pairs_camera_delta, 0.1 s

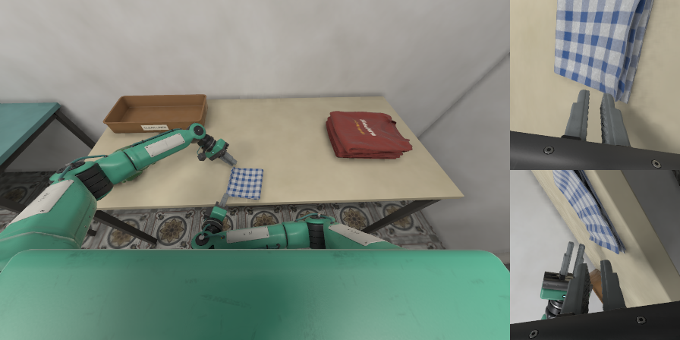R -122 115 689, 16 -58 80, -38 71 59, 13. L -105 -35 799, 68 55 48, -70 32 63, 14. Base. Head 0 55. Camera 1486, 0 -57 -82

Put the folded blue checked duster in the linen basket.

R: position x=+6 y=+0 z=-2 rotation rx=+2.5 ry=-4.2 rz=+4.4 | L: position x=+11 y=+3 z=+3 rotation rx=+0.1 ry=+0.0 rz=+0.0 | base forward=+0 left=+0 turn_left=+0.0
